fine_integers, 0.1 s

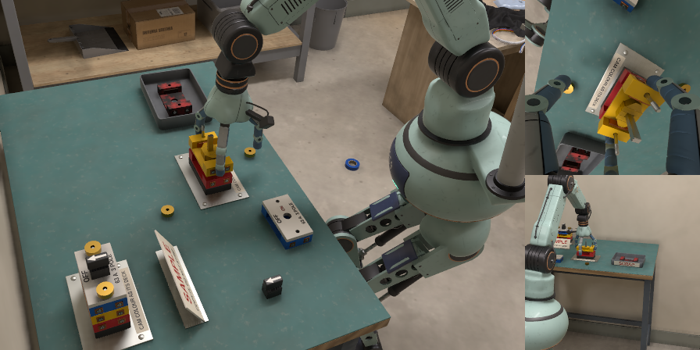R 478 155 72, 5 2 -100, 94 34 5, 120, tips 0 -73 147, 57 29 148, -59 30 148. Camera 505 1014 796, -9 -73 -68, -100 5 9
47761,15471,7227,17836,25512,712,11953,0,-7283,14653,5730,2852,14761,-5939,2982,14754

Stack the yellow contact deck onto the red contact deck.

47756,15467,6006,17784,25435,922,10480,0,-7234,14638,4028,2639,14860,-4343,2619,14878
